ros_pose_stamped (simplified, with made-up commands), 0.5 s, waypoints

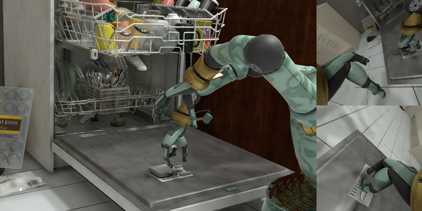R 464 4 59, -20 -24 -95, 60 73 -31, 20, tips 13 17 105, 13 63 105, 5 36 62. L 407 178 234, 0 0 -100, -100 0 0, 81, tips 13 10 103, 18 -89 104, 3 -90 105. Camera -24 1237 550, 40 -88 -24, -90 -43 6
right_pose: {position: {x: 0.4643, y: 0.0037, z: 0.0589}, orientation: {x: -0.334, y: -0.929, z: 0.148, w: 0.055}}
right_gripper: {position: 0.0202}
right_thumb: {thumb_x: 0.0127, thumb_y: 0.0168, thumb_z: 0.1045}
right_index: {index_x: 0.0130, index_y: 0.0626, index_z: 0.1050}
right_middle: {middle_x: 0.0048, middle_y: 0.0365, middle_z: 0.0623}
left_pose: {position: {x: 0.4072, y: 0.1782, z: 0.2342}, orientation: {x: 0.707, y: -0.707, z: 0.000, w: 0.001}}
left_gripper: {position: 0.0806}
left_thumb: {thumb_x: 0.0127, thumb_y: 0.0103, thumb_z: 0.1033}
left_index: {index_x: 0.0178, index_y: -0.0890, index_z: 0.1043}
left_middle: {middle_x: 0.0035, middle_y: -0.0895, middle_z: 0.1053}

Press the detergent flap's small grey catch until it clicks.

right_pose: {position: {x: 0.4630, y: 0.0044, z: 0.0527}, orientation: {x: -0.334, y: -0.930, z: 0.147, w: 0.054}}
right_thumb: {thumb_x: 0.0128, thumb_y: 0.0165, thumb_z: 0.1049}
right_index: {index_x: 0.0125, index_y: 0.0625, index_z: 0.1051}
right_middle: {middle_x: 0.0048, middle_y: 0.0365, middle_z: 0.0624}
left_pose: {position: {x: 0.4072, y: 0.1782, z: 0.2341}, orientation: {x: 0.707, y: -0.707, z: 0.000, w: 0.000}}
